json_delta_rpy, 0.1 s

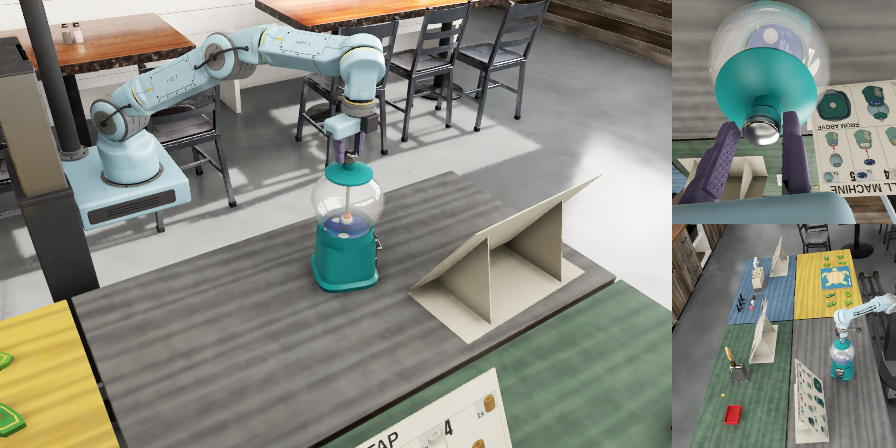R 410 -572 323, 0 0 -100, 99 17 0, 41. Base. Camera -203 -1424 879, 45 68 -58, 84 -53 3

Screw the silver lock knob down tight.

{"arm": {"position": {"x": -1.4, "y": 2.0, "z": 0.3}, "rotation": {"roll": 0.0, "pitch": 0.0, "yaw": 9.1}}}
